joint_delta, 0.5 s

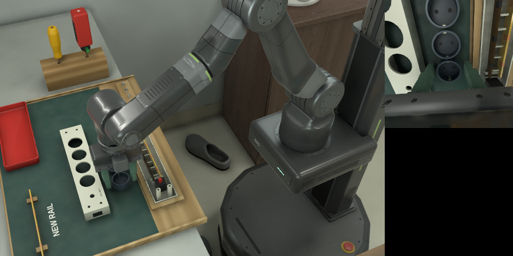R joints -7 43 71 0 66 101, 629 3 36, 0 0 -100, -100 8 0, 53. Torso joints 302. Camera 789 701 910, -32 -63 -71, -89 45 0

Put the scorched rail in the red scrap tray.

R502480491500529498501
